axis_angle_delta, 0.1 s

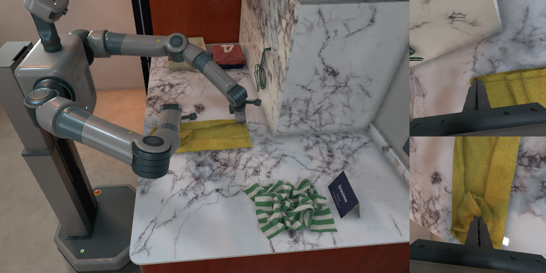R 473 -33 38, 0 47 -88, 0 -88 -47, 3. L 793 76 28, 21 43 -88, 0 -90 -44, 3. Base. Camera 551 -1078 959, 4 75 -66, 100 -6 -1

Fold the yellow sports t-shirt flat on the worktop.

right position: -0.3 -0.3 0.0; gripper: 0.0
left position: 0.1 -0.2 0.0; rotation: 1.00 0.07 -0.01 0.1; gripper: 0.0
base: 0.0 0.0 0.0
